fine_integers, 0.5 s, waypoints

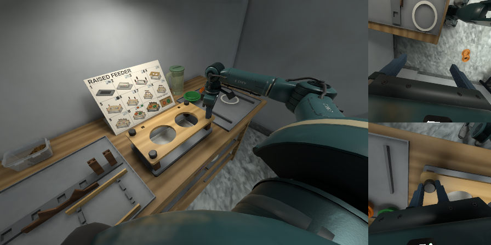R 463 -437 123, 0 0 -100, -55 83 0, 29. L 242 413 278, 1 0 -100, -98 -18 -1, 110. Base. Head -34 42. Camera 99 -47 535, 62 -41 -67, -56 -83 0
46306,-43694,12256,9058,-30048,52,2889,24210,41303,27820,-24054,20120,-80,11000,0,0,0,-5904,7328

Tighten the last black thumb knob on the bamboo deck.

46321,-43658,12264,10428,-29612,48,4389,24222,41315,27809,-24056,20122,-79,11000,-3,7,3,-5899,7328
